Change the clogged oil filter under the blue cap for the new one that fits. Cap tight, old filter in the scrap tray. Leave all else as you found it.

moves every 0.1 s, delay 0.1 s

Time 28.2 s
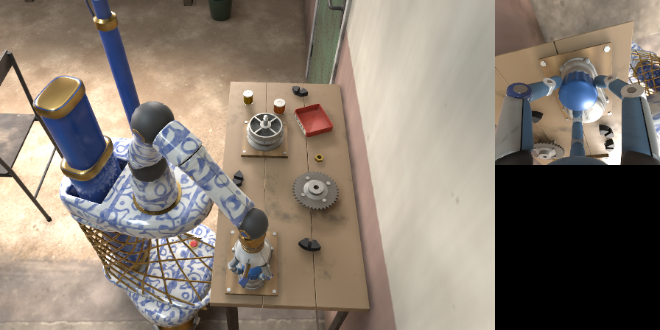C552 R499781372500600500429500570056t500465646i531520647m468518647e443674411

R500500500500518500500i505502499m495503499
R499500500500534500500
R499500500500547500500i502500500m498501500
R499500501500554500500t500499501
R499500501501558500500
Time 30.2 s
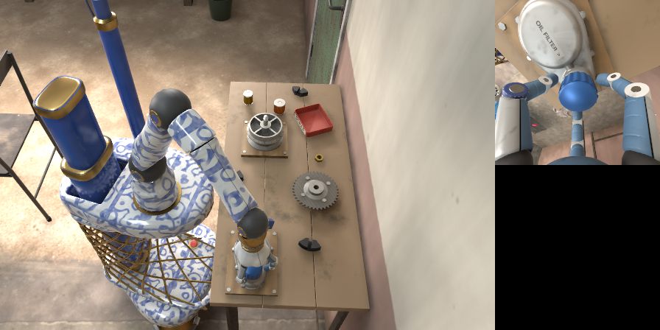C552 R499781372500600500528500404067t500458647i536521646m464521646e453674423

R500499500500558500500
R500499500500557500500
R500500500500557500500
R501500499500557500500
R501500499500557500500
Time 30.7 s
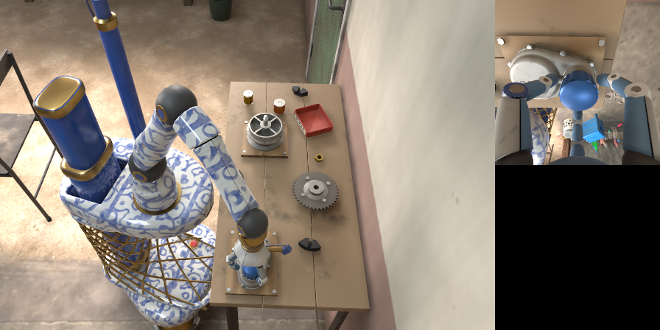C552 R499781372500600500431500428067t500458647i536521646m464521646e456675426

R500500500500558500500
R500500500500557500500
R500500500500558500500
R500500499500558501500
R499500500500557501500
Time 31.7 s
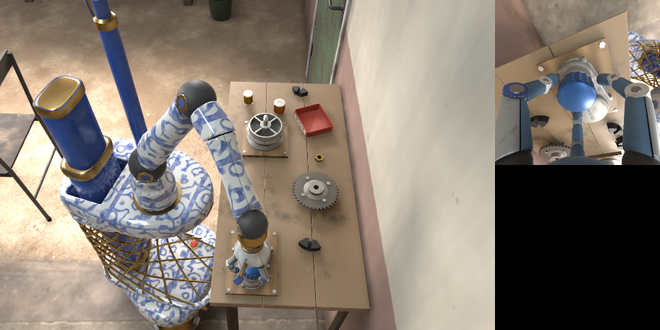C552 R499781372500600500443500582067t500458647i536521646m464521646e466679435

hold
Rt500503499i498499500m502499500
Rt500505499i496497500m504498500
Rt500505500
Rt500504500i496497500m504498500
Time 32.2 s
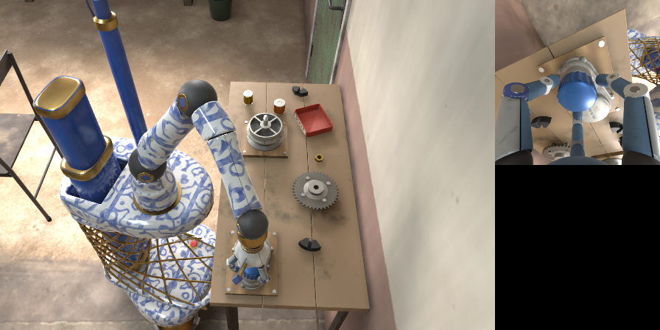C552 R499781372500600500443500582060t500463646i533519646m467519646e466679435

Rt500504500i496498500m504498500
Rt500505500i496498500m504498500
Rt500499500i496498500m504498500
Rt500505499i493496498m507496498
Rt500518494i478487491m521487491
Rt500530488i466481481m534480482
Rt500531486i463479478m536479479
Ri464479478
R500499500500497500500
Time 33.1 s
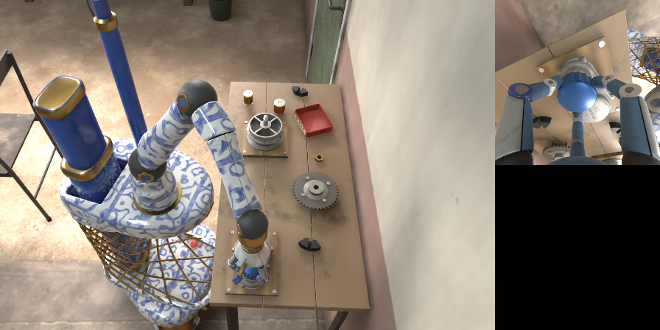C552 R499781372500600500443500582051t500467646i528516646m471517646e466679435

R500499500500483500500m535478479
R500499501500466500500
R500498501500452500500
R501498501500445500500
R500498501500442500500
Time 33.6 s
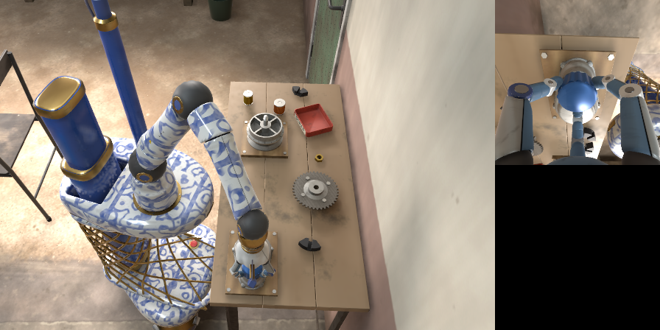C552 R499781371499600500405499532051t500467646i528516646m471517646e462677431

R500498501500442499500
R500497502500442499500
R500497502500442500500
R500497502500442500500
R500497502500443500500
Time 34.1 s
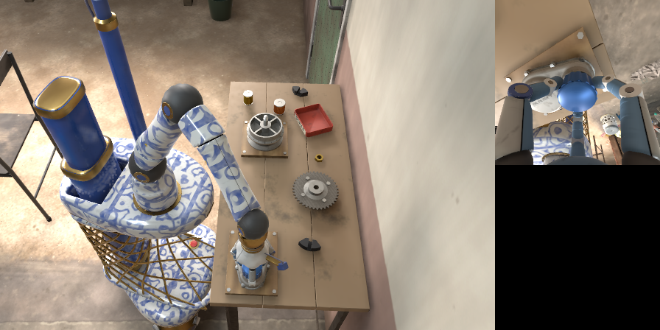C552 R499781372499600500424499435051t500467646i528517646m471518646e457675427

R499497502500442500500
R499496502500443500500
R499496501500442500500
R499496501501443500500
R498496501501442500500
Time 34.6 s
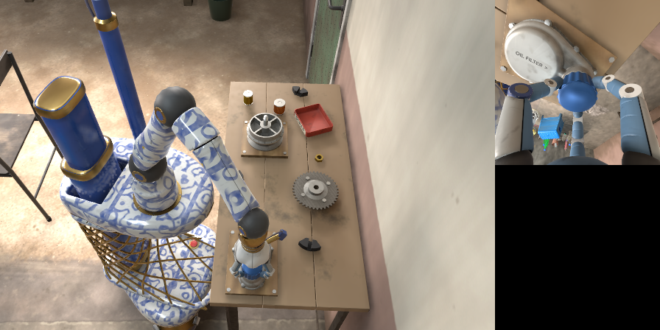C552 R499781372499600500518500402051t500467646i528517646m471518646e454674423

R498496501500443500500
R498495501500442500500
R498495500500442500500
R499495500500442500500
R499495500500442500500
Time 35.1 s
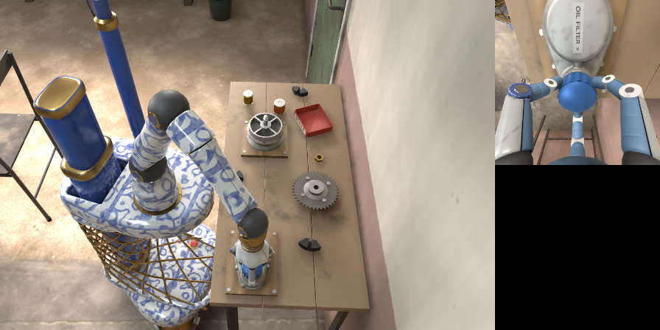C552 R499781372500600500594500466051t500467646i528517646m471518646e450674420

R499495500500443500500
R499495499500442500500
R499495499500442500500
R499494499500443500500
R500494499499442500500
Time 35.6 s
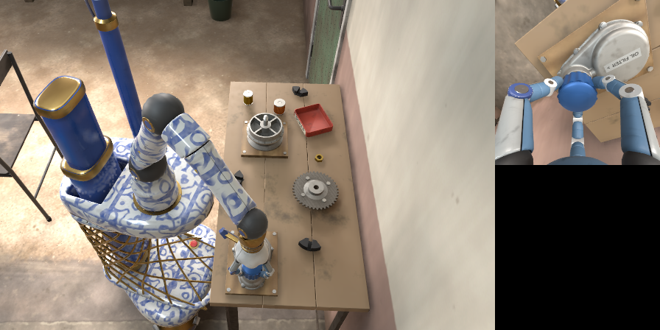C552 R499781372500600500577500564051t500467646i528517646m471518646e448674417

R500494499499442500500
R500494499499442500500
R500494499500442500500i465478478m535477478
R501494500500443500500
R501493500499444500500
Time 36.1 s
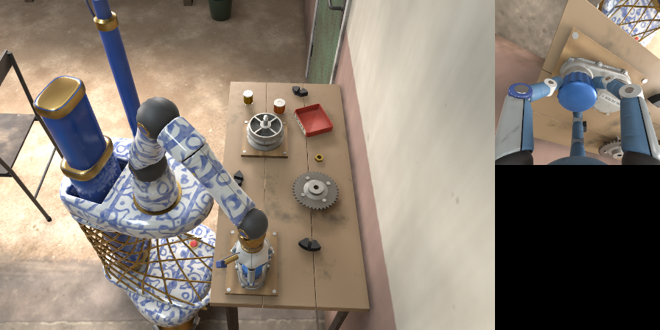C552 R499781372499600501474499597051t500467646i528517646m471517646e445674414

R501493500499447500500
R500495500500455500500i465479478m536479479
R500501500500473500500
hold
hold
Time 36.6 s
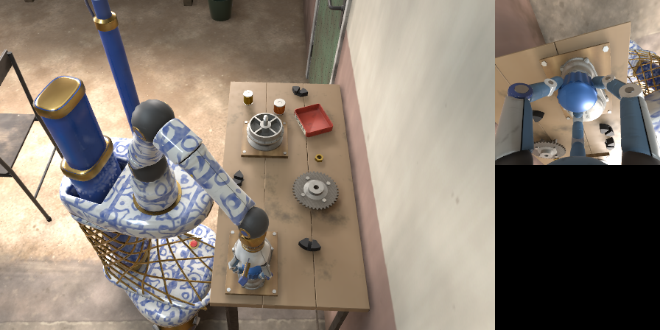C552 R499780371500600500429500570051t500467646i528517646m471518646e443674413

hold
R500493500
R500485501
R500476501
R503470500500501499500
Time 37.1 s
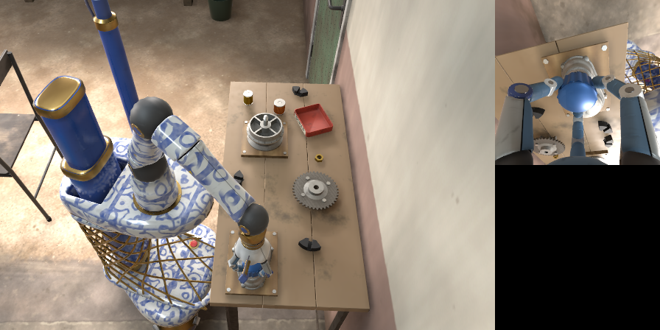C552 R499774372500600500429500571051t500467646i528517646m471518646e442672415

R513471500498506496500
R524477501496512494500
R532486502496515492500
R536494501496516491500
R537502501498517493500i464480478m535477479
